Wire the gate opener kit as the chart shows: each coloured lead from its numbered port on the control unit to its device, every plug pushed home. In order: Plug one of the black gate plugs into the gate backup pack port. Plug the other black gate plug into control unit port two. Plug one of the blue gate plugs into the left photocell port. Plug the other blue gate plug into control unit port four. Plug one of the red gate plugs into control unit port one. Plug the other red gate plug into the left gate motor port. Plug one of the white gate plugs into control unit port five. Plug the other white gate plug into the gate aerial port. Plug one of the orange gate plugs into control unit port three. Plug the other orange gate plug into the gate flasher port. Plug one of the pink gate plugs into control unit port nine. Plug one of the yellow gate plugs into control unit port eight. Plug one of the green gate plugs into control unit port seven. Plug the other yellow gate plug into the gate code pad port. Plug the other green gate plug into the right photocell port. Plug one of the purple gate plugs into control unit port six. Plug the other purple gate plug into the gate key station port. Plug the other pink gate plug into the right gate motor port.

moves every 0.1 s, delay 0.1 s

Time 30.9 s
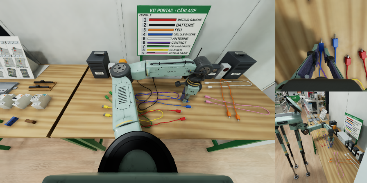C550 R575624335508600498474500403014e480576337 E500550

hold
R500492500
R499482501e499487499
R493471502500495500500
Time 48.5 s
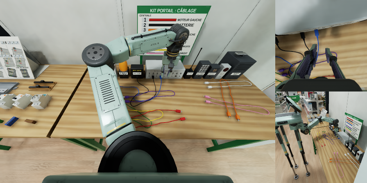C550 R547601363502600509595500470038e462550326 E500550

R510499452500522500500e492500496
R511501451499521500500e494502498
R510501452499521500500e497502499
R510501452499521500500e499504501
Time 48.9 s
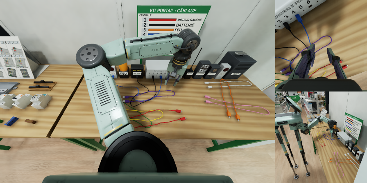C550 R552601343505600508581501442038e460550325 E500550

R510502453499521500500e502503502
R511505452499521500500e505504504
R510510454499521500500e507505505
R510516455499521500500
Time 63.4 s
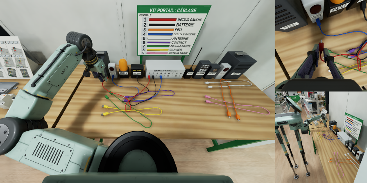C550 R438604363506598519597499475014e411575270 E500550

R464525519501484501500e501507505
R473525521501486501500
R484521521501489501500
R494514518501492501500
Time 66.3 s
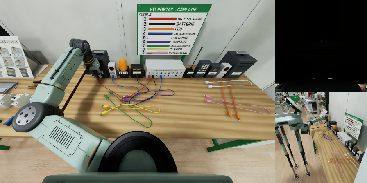C550 R425616383500598521600500499014e415578283 E500550

R500500499
hold
hold
R500500499500500500510
R500500499500500500505
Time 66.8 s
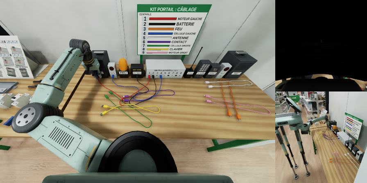C550 R425616383500598521600500499015e415579283 E500550

hold
hold
R500496499
R500487498e500490500
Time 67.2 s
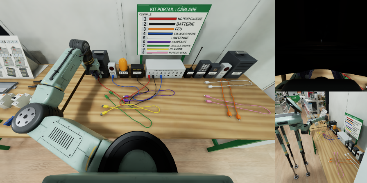C550 R425615382500598521600500499019e415578283 E500550

R501476496500498500500e500484499
R504466494499494500500e501481499
R513467489499489500519e501482500
R524476484499485500500e499485494
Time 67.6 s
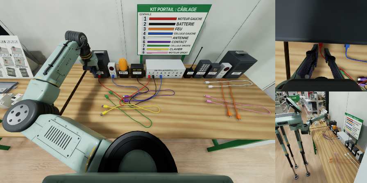C550 R429602379498598520599500511023e415571282 E500550

R531487480499483500500e499488494
R535494478498483499500
R536499478498484499500
R537500478499483499500e500485494
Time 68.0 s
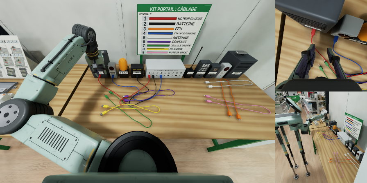C550 R444599369493598518594500535038e414567280 E500550

R536501478498483499500e501477493
R532500480498485499500e503480498
R528501484498487499500
R521501488499490499500
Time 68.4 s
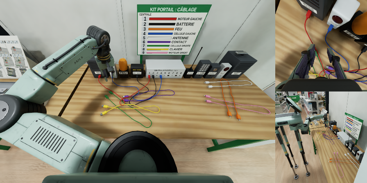C550 R457600361490599514584501555038e415560278 E500550

R515500492499494499500
hold
R501500499500500499500
R500501500
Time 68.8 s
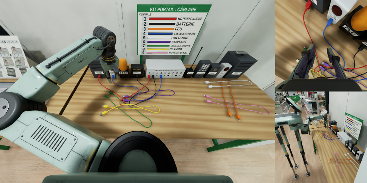C550 R459600360491599513582500557038e416559279 E500550

hold
hold
hold
B500498500
B500495500
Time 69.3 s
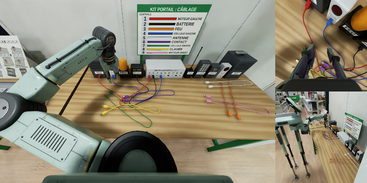C550 R460600360491599513582500557038e416560279 E500550

B500491500
B499487500
B499484500
B500481500
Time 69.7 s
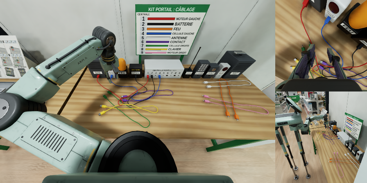C550 R460600360491599513582500557038e415560279 E500550

B500478500
B500475500
B499471500
B499469500
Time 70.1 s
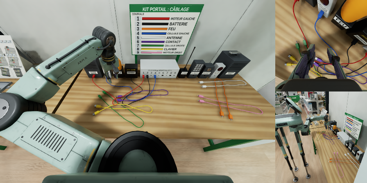C550 R460600360491599513582500557038e415560279 E500550

B500466500
B500465500
B500462500
B499461500
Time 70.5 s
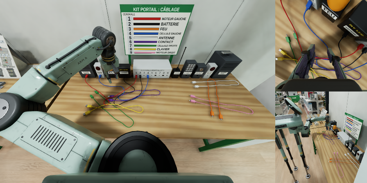C550 R460600360491599513582500557038e415560279 E500550

B499458500
B499457501
B500456501
B500455500
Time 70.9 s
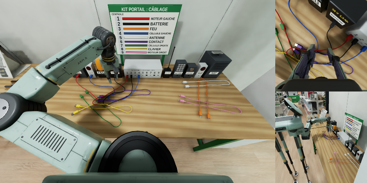C550 R460600360491599513582500557038e418560279 E500550

B499455500
B499454500
B499454500
B500455500
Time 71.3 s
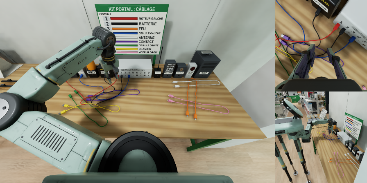C550 R460600360491599513582500557038e416560279 E500550

B500456500
B499457500
B499458500
B499459500
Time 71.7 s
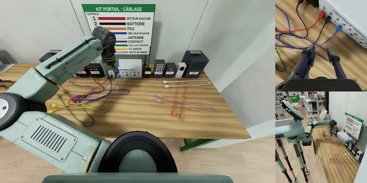C550 R460600360491599513582500557038e415560279 E500550

B500462500
B500464500
B500466500
B499468500
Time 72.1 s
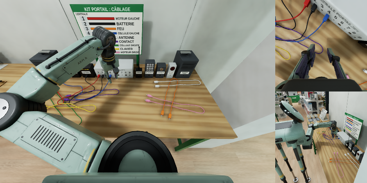C550 R460600360491599513582500557038e416560279 E500550

B499471500
B500474500
B500477500
B500480500
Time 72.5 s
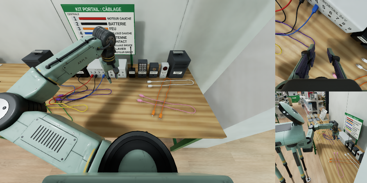C550 R460600360491599513582500557038e415560279 E500550

B500484500
B500487501
B500491500
B500494500
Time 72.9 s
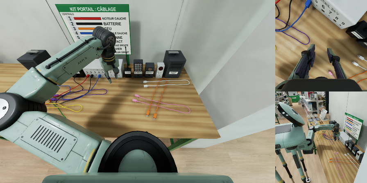C550 R459600360491599513582500557038e416560279 E500550

hold
hold
hold
R510500501500495500500
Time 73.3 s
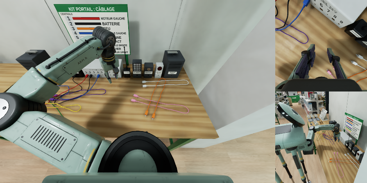C550 R460600360491599513582500557038e415560279 E500550

R523500503499489500500
R535500505499485499500
R541500506499482499500e517487529
R543502505499480499500e520486530
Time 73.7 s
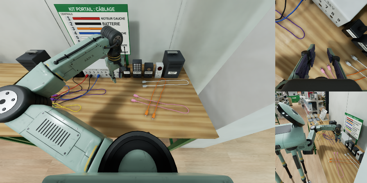C550 R470600361490599511571500570038e421556289 E500550

R544505506499480499500e522490532
R544509506499480498500e522495531
R543512506500480498500e523497530
R541515505500480498500e523499528
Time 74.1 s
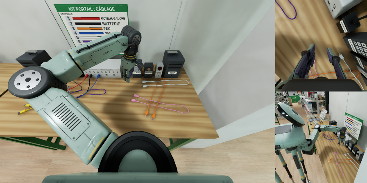C550 R489603364488599506547501588038e431553302 E500550

R541516505500480498500
R541516504500480498500
R540515503500480498500
R531512502500481498500
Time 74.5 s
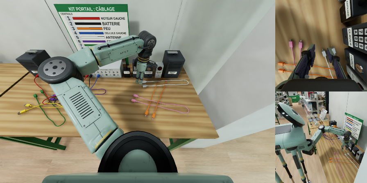C550 R507609366489599502518500598038e441554314 E500550

R523509501500483498500e514500512
R512507502500487499500e508498506
R503506504501491499500
R500504503501495499500
